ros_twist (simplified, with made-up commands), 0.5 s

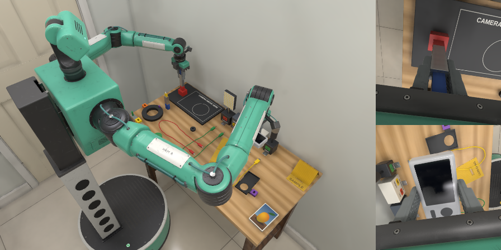R 509 -511 307, 0 0 -100, -100 -3 0, 57. L 663 163 151, 1 0 -100, 4 -100 0, 23. Base. Camera -130 -926 1158, 41 55 -73, 77 -64 -4

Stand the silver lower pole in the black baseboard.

right_twist: {linear: {x: 0.000, y: 0.000, z: 0.000}, angular: {x: 0.00, y: 0.00, z: 0.00}}
right_gripper: {position: 0.047}
left_twist: {linear: {x: 0.000, y: 0.000, z: -0.022}, angular: {x: 0.00, y: 0.00, z: 0.00}}
left_gripper: {position: 0.014}
cmd_vel: {linear: {x: 0.000, y: 0.000}, angular: {z: 0.000}}
